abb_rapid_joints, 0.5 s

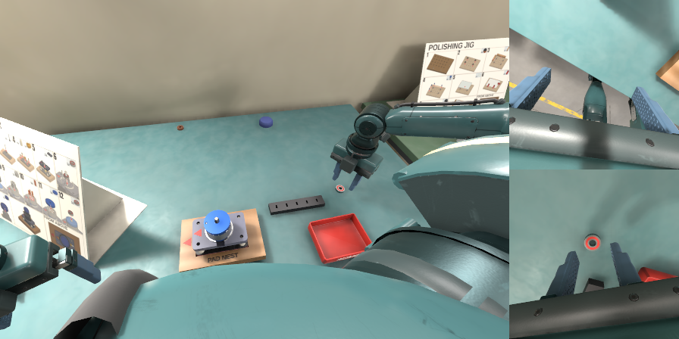R joints 78 96 -102 115 80 -69 98, 300 -461 48, -1 -1 -100, -97 -23 2, 44. L joints 102 58 -106 135 -90 82 -104, 318 200 154, -1 0 -100, 0 -100 0, 110. Torso joints 461. Base. Head -30 48. Camera 98 -39 527, 58 -33 -74, -50 -87 0
T_ROB_R: MoveAbsJ [78.1,95.6,-102.5,115.0,79.8,-68.6,97.9], vmax, fine, tool0;
T_ROB_R: g_MoveTo 43.6;
T_ROB_L: MoveAbsJ [101.7,58.3,-106.1,134.8,-89.6,81.5,-104.3], vmax, fine, tool0;
T_ROB_L: g_MoveTo 110.0;
Set_torso [460.9];
Set_base [0.0,0.0,0.0];
Set_head [-30.0,48.0];

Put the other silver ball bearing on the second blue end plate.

T_ROB_R: MoveAbsJ [75.0,92.5,-104.8,112.0,78.1,-63.3,98.9], vmax, fine, tool0;
Set_base [-0.1,0.2,0.0];
